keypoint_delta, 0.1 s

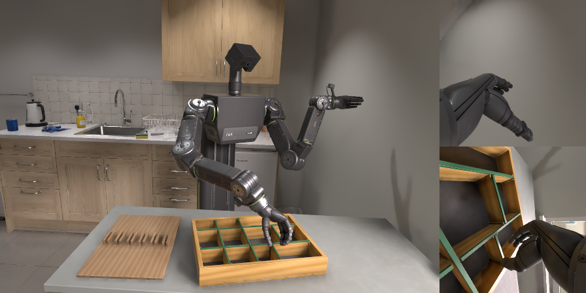R 187 493 784, 8 85 -53, 93 12 34, 31, tips 13 18 105, 18 61 105, 4 62 105, -11 62 102, -23 63 92. L 659 96 1351, 92 -3 -40, -40 0 -92, 81, tips 13 10 103, 18 -89 104, 3 -90 105, -11 -90 102, -24 -88 86. Base. Camera 578, 1 24 97, 100 -3 0

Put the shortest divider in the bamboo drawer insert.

R466436534516506500539494513t500494500i500506500m500506500r500506500l500507500 L500500500 B500500500
